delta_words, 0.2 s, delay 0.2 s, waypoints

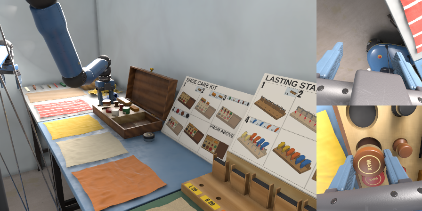R -292 458 1463, 0 100 -1, 84 0 54, 52. L -845 381 1535, 0 100 0, 98 0 -21, 94. Base. Camera 548, 0 31 95, 100 0 0

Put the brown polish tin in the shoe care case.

R left 3 down 12 away 3 tipaway 0 close 5 L right 0 B500500500
